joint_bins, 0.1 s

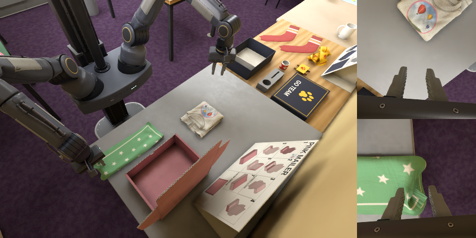R joints 33 36 20 105 -44 44 16, 437 -321 31, 0 4 -100, 0 -100 -4, 40. L joints 4 27 -7 79 -18 71 -55, 508 343 212, 0 0 -100, -77 -64 0, 31. Torso joints 505. Base. Camera 867 -265 832, -39 39 -83, 68 73 2

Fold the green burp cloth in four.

136 128 134 124 137 132 116 92 128 128 128 128 128 128 128 73 128 128 128 128
